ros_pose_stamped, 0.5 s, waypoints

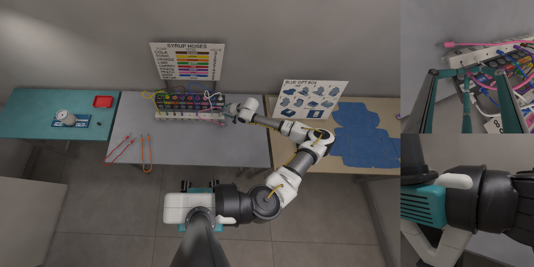R 616 -158 108, 32 43 -85, 51 67 53, 8, tips 0 -7 198, 10 6 199, -12 5 199. Base. Head 0 68. Camera 33 -10 1169, 37 0 -93, 0 -100 0
pose: {position: {x: 0.6161, y: -0.1578, z: 0.1082}, orientation: {x: 0.307, y: 0.910, z: 0.263, w: 0.087}}
gripper: {position: 0.0085}
thumb: {thumb_x: 0.0000, thumb_y: -0.0071, thumb_z: 0.1980}
index: {index_x: 0.0097, index_y: 0.0058, index_z: 0.1990}
middle: {middle_x: -0.0124, middle_y: 0.0054, middle_z: 0.1987}
base: {forward: 0.0000, left: 0.0000, turn_left: 0.000}
head: {pan: 0.001, tilt: 1.186}

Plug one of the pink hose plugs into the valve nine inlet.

pose: {position: {x: 0.6186, y: -0.1541, z: 0.0892}, orientation: {x: 0.308, y: 0.907, z: 0.276, w: 0.082}}
gripper: {position: 0.0000}
thumb: {thumb_x: 0.0000, thumb_y: -0.0004, thumb_z: 0.1958}
index: {index_x: -0.0115, index_y: -0.0010, index_z: 0.1900}
middle: {middle_x: 0.0086, middle_y: -0.0006, middle_z: 0.1907}
base: {forward: 0.0001, left: -0.0002, turn_left: 0.000}
